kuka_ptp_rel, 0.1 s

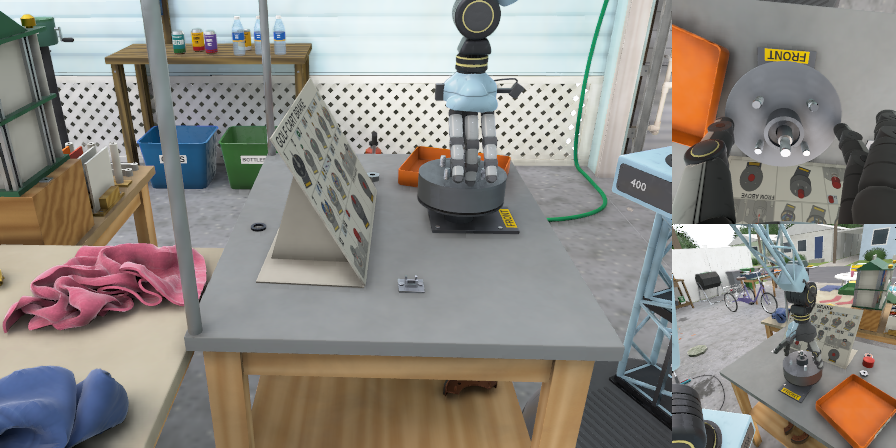R joints 47 10 16 129 -3 42 -94, 455 -243 138, 0 2 -100, 42 91 2, 141, tips 0 -83 180, 30 119 162, 0 82 181, -30 120 161. Torso joints 449. Base. Camera 1135 708 555, -35 -83 -44, -92 39 -1

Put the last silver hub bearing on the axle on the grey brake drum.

GRIP(152.3)
